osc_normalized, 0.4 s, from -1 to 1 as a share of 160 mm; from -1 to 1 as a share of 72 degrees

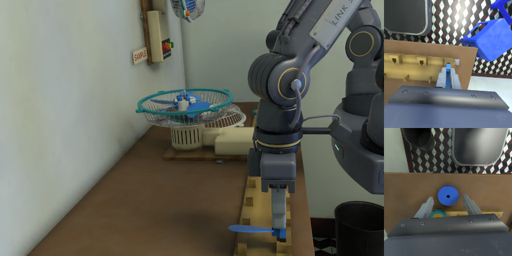R 319 -274 38, 0 0 -100, -10 99 0, 73. L 316 458 69, 0 0 -100, 0 100 0, 9. Base. Camera 311 1009 407, 23 -92 -31, -97 -21 -8

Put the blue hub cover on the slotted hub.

[0.000, 0.000, 0.000, 0.000, 0.000, 0.000, -0.33, 0.032, -0.068, 0.173, 0.001, 0.000, -0.110, 0.88, 0.000, 0.000, 0.000]
